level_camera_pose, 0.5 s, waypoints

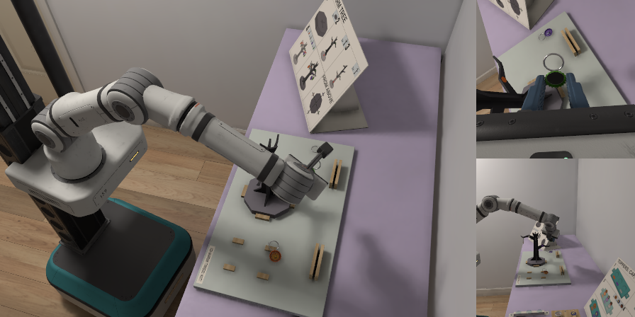R 117 930 694, 25 73 64, 75 27 -60, 30. Base. Camera 1915, -5 78 63, 100 6 0
R529732423525573564575527440030 B500500500

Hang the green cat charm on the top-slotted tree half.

R508734403536543583588515455022
